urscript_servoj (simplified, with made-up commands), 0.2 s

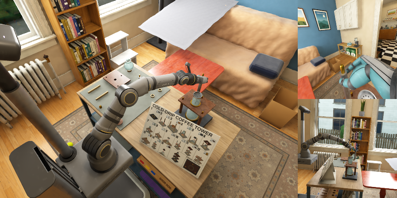R joints -10 49 -34 59 22 19 68, 758 -102 339, 71 32 -63, 41 -91 0, 7, tips 13 25 104, 13 52 105, 5 37 53. Torso joints 586. Base. Camera -29 -431 1063, 46 47 -75, 70 -71 -1
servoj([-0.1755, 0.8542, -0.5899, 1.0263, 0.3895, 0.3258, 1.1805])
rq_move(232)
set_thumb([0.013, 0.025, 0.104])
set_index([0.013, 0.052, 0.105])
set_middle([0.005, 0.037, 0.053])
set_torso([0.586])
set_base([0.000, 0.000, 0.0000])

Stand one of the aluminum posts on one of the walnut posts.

servoj([-0.0182, 0.9260, -0.4506, 0.9283, 0.4309, 0.3007, 1.0555])
rq_move(255)
set_thumb([0.014, 0.037, 0.101])
set_index([0.015, 0.039, 0.101])
set_base([0.000, 0.000, -0.0001])
